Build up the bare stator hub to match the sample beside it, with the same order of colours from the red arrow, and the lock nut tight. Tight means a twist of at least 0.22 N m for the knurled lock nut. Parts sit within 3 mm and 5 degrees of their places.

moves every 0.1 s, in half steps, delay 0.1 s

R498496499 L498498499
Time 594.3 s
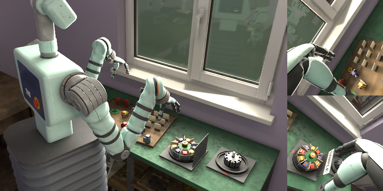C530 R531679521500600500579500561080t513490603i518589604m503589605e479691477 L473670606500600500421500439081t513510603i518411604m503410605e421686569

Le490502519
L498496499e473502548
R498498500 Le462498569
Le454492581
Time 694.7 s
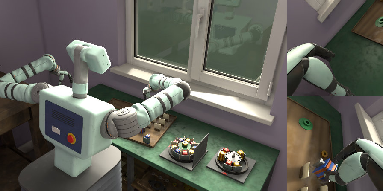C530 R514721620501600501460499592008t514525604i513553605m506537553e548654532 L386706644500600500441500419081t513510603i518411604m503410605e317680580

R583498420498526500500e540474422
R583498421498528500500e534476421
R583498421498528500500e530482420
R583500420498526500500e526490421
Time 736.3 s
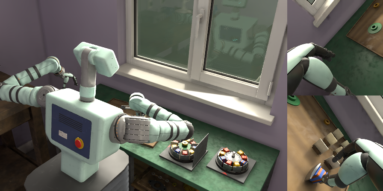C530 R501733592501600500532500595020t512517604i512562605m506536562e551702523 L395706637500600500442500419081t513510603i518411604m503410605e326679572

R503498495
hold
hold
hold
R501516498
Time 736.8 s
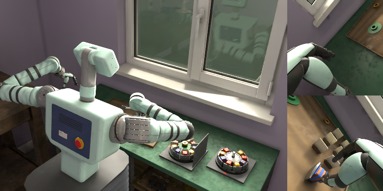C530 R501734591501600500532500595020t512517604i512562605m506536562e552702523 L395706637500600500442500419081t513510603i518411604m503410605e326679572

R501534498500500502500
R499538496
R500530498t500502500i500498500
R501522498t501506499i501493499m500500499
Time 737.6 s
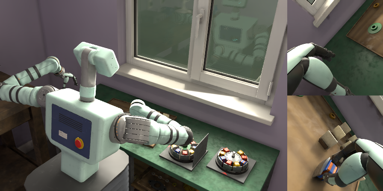C530 R501744591500600500531500595014t513521604i513558605m505536562e550708520 L395706637500600500442500419081t513510603i518411604m503410605e326679572

Rt500503500i500495500
Rt500503500i500499500
Rt500501500i500497499
Rt501510497i502488496m500500499
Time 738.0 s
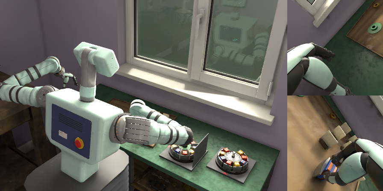C530 R501744591500600500531500595010t513523604i513556606m505536562e550708520 L395706637500600500442500419081t513510603i518411604m503410605e326679572

Rt502519493i504478492m501500497
R501496498t502525490i504474489
R501482498m500500497
R500464498502500500500t503524491m500500497
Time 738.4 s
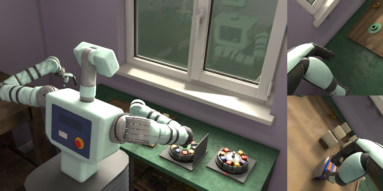C530 R501743591500600500531501595008t512524604i516553605m506536560e551707520 L395706637500600500442500419081t513510603i518411604m503410605e326679572

R500442498t505524491
R503426497500502500500m500500497
R516424492500508500500
R535430483500514500500t507525490m500500497
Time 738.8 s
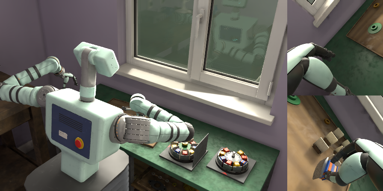C530 R502731591500600500533500595008t511524604i516553605m505536556e553700523 L395706637500600500442500419081t513510603i518411604m503410605e326679572

R559446473500522500500
R580464464500528500500
R593480458500534500500i502476489m500501499
R600492454498538499500
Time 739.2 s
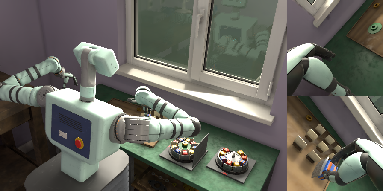C530 R516721585500600501549499587008t514524604i515553605m505536554e561692514 L395706637500600500442500419081t513510603i518411604m503410605e326679572

R602498454498538499500
R602498454500538500500
R602498454500538500500
R600496454500538498500t500525490i504477490m500501499
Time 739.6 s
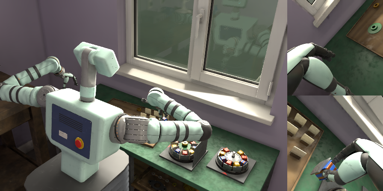C530 R538721576499600501571500570008t517524604i513553605m505537553e569687499 L395706637500600500442500419081t513510603i518411604m503410605e326679572

R600488454500538498500
R598476457500538498500e514472447
R595462458498536500500e509468454
R591450459500534500500i502476489
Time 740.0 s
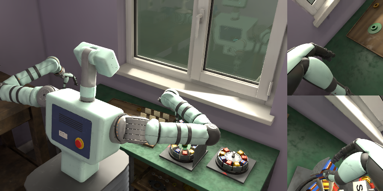C530 R560718567500600500588500547009t515524604i516553605m505538552e572680486 L395706637500600500442500419081t513510603i518411604m503410605e326679572

R589446459500534498500
R587448460500534498500
R591464459500534498500
R598484457500536498500
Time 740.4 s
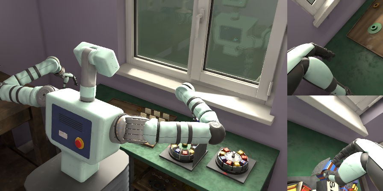C530 R580707558500600501597500523009t515524604i513553605m505538552e573672478 L395705636500600500442500419081t513510603i518411604m503410605e326679572

R600496456500538500500
R598502455500538500500
R594518456500536498500
R589536459500534498500
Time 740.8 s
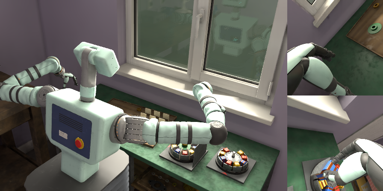C530 R602707549499600501600501495009t515524604i513553605m505538552e572671475 L395705636500600500442500419081t513510603i518411604m503410605e326679572

R576550467500528498500
R559560473500522498500
R544564479499518496500
R529562484499512496500
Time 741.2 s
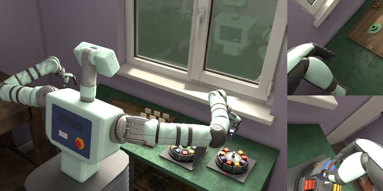C530 R617719542499600500597501474009t515524604i513553605m505538552e572676476 L395705636500600500442500419081t513510603i518411604m503410605e326679572

R515556492500506498500
R501546498t501525490
R498524499
hold
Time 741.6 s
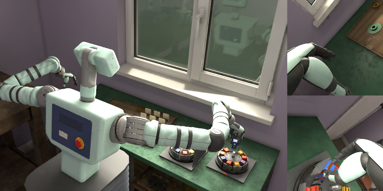C530 R620731541500600500595500470009t515524604i513553605m505538552e572681477 L395705636500600500442500419081t513510603i518411604m503410605e326679572

R498498499
hold
hold
hold
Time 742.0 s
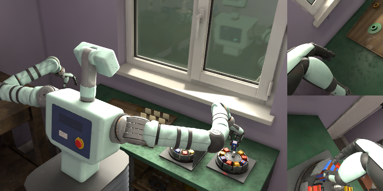C530 R620731541500600500596500470009t514524604i513553605m505538552e572681477 L395705636500600500442500419081t513510603i518411604m503410605e326679572

R498496500
Rt500525490
hold
R498496499
hold
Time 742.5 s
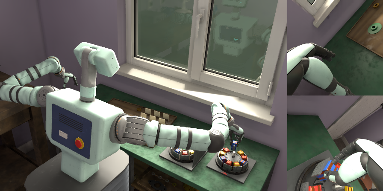C530 R620731541500600500596500470009t513524604i513553605m505538552e572681477 L395705636500600500442500419081t513510603i518411604m503410605e326679572

hold
R500498498498498500500
R500500498496496501500
R500504500495496503500
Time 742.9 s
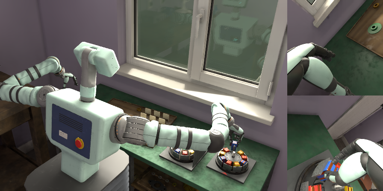C530 R620732541500600498596500472009t512524604i513553605m505538552e572681477 L395705636500600500442500419081t513510603i518411604m503410605e326679572

R500506500
R500506498
R500508498
R500508498
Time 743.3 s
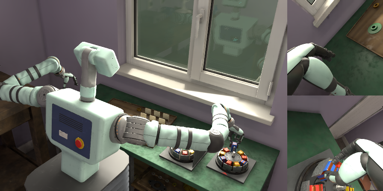C530 R620734541498600497596501473009t512524604i513553605m505538552e572682478 L395705636500600500442500419081t513510603i518411604m503410605e326679572

R498506499
R498506499
R500508498
R499508496
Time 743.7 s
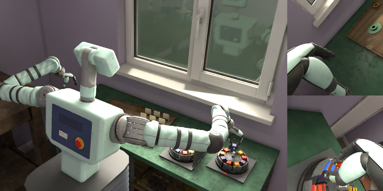C530 R620736541499600497596500473009t512524604i513553605m505538552e571684479 L395705636500600500442500419081t513510603i518411604m503410605e326679572

R497508497
R500506498
R500506498
R498506499
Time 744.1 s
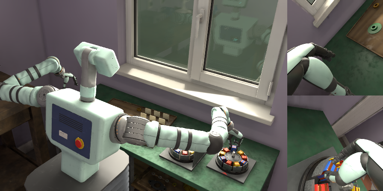C530 R620739541499600497596500473009t512524604i513553605m505538552e571685479 L395705636500600500442500419081t513510603i518411604m503410605e326679572

R498508499
R500508498
R500508498
R500506498
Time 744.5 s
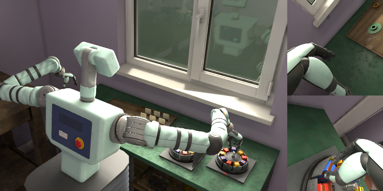C530 R620741541499600497596501473009t512524604i513553605m505538552e571686479 L395705636500600500442500419081t513510603i518411604m503410605e326679572

R498506499
R498504499
R500500498
hold
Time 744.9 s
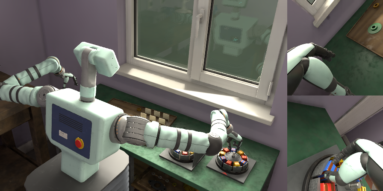C530 R620743541499600497596500473009t512524604i513553605m505538552e571687479 L395705636500600500442500419081t513510603i518411604m503410605e326679572

hold
R500500498t501513496i502487496
Rt500501500i500499500
Rt500499500i500501500
R500500498500498500500t500499500i500502500
Rt500499500i500502500
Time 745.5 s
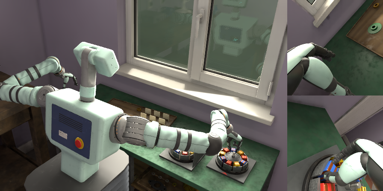C530 R620743541499600497596500473012t512522604i513555605m505538552e571687479 L395706636500600500442500419081t513510603i518411604m503410605e326679572

R500494498t500499500
R500476498t500499500
R500456498
R500438498
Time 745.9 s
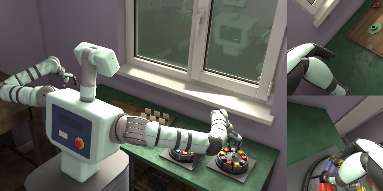C530 R620740541499600497596500473014t512521604i513556605m505538552e571685478 L395705636500600500442500419081t513510603i518411604m503410605e326679572

R498430499m500499504
R498452499i500501500m500499505
R500482498m500498505
Rt501500500m500500502
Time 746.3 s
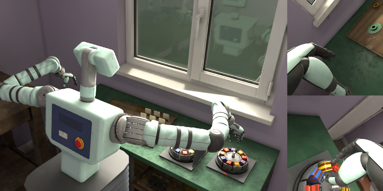C530 R620729541499600497596500474013t512521604i513557605m505537556e572681478 L395705636500600500442500419081t513510603i518411604m503410605e326679572

Rm500499504
Rm500501503
Rt500497501i500505501m500500506
Rt500487502i501514502m499504520
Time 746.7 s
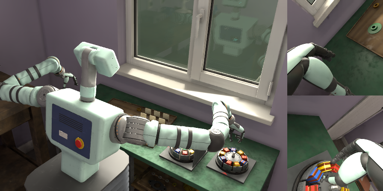C530 R620729541499600497596500473014t513521604i513558605m505536560e572681478 L395705636500600500442500419081t513510603i518411604m503410605e326679572

Rt500477501i504524500m498521538
Rt500473499i507525498m498545540
Rt500480497i505518497m501545525
Ri504509498m502534508
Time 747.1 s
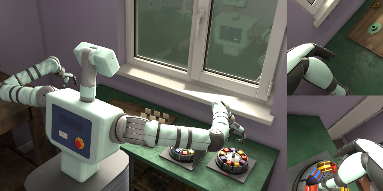C530 R620729541499600497596500473064t513497605i517584606m503564603e572681478 L395705636500600500442500419081t513510603i518411604m503410605e326679572

Rm502517500
hold
hold
R484472508502494500500
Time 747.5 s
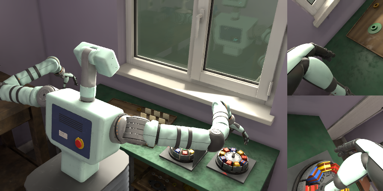C530 R620729541499600497596500473080t512490603i520589604m505589605e572681478 L395705636500600500442500419081t513510603i518411604m503410605e326679572

R464450519502486500500
R442444531500478500500
R424446542500472500500t500507501i500497501m500497500
R415456548500466500500t500513501i500492501m500492500
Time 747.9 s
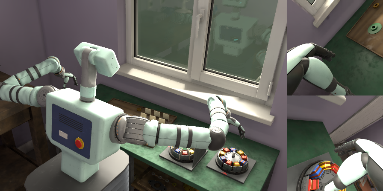C530 R611720546500600497599500486080t513490603i520589604m505590605e572676477 L395705636500600500442500419081t513510603i518411604m503410605e326679572

R410468551500464502500t500515501i500488501m500488500
R408482552500462502500t500513500i500489500m500488500
R408494552502462501500t500512500i500490500m500488500
R406510552502462501500t500514500i500490500m500488500
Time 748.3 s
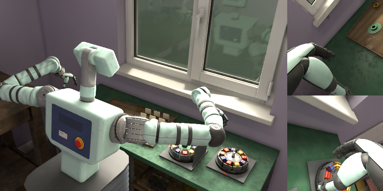C530 R592715558501600497599499513057t513506604i520576606m505577605e572676481 L395705637500600500442500419081t513510603i518411604m503410605e326679572

R408526552500464502500t500515500i500489500m500488500
R413538548500464502500t500512500i500489500m500488500
R415542548500466502500t500503500i500488500m500488500
R413532548502466501500t500503500i500494500m500495500
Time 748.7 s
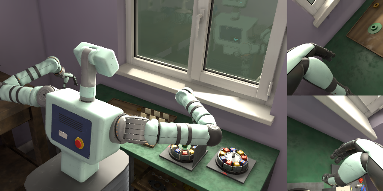C530 R572721569501600498592500540028t513522605i520563606m505562605e571684490 L395706637500600500442500419081t513510603i518411604m503410605e326679572

R409518549502462501500t500502500i500494500m500495500
R407506550500462502500t500506499i500496499m500498499
R407500550500462502500t500501500m500498500
R408498552502462501500t501506498i500495499m500496499
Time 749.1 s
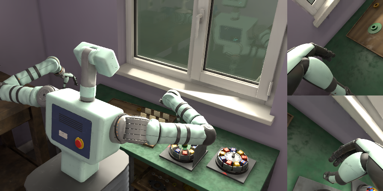C530 R552725581501600499577500564018t513525604i520555605m505556605e567690501 L395705637500600500442500419081t513510603i518411604m503410605e326679572

R410498551503464503500t501514496i499492498m500493498
R417500546503466503500t500499500i500501500m500499500
R429506538502470501500m500502501
R445514528500476502500
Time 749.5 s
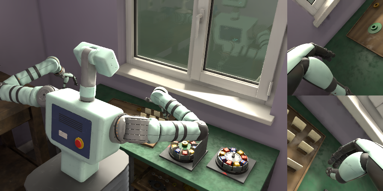C530 R533726592500600500558500582008t513531603i519551604m505552604e562694513 L395706637500600500442500419081t513510603i518411604m503410605e326679572

R460520520500484502500
R476526512502490501500
R489526505
R498516499500498500500
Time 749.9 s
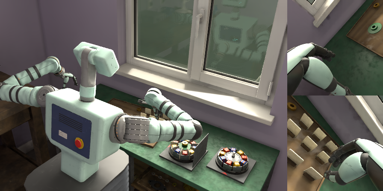C530 R525732596500600500548500588017t513525604i520554605m505555605e558698516 L395706637500600500442500419081t513510603i518411604m503410605e326679572

hold
hold
hold
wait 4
R503516495
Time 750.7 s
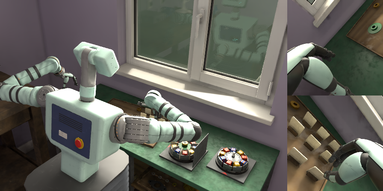C530 R525733596500600500548500588017t513525604i520554605m505555605e558698516 L395706637500600500442500419081t513510603i518411604m503410605e326679572

R504536493502498500500
R503538495
R503530497t500502500i500499500m500497500
R501522498t500501500i500501500m500499500
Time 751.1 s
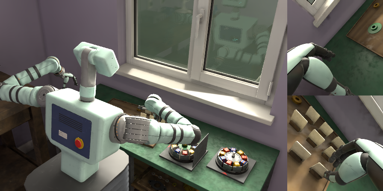C530 R526740596500600500547500588017t513525604i520555605m505555605e557702513 L395706637500600500442500419081t513510603i518411604m503410605e326679572

R500514498t501505499i500498500m500497499
Rt500503501i500497501m500496500
Rm500495500
Rt500502500i500496500
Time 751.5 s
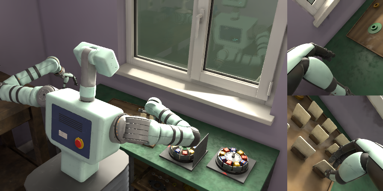C530 R526743596500600500547500588011t513528604i520553606m505551605e557704513 L395706637500600500442500419081t513510603i518411604m503410605e326679572

Rt500505500i500494500m500495500
Rt500505500i500494500m500495500
Rt500504500i500494500m500495500
Rt500505500i500494500m500496500
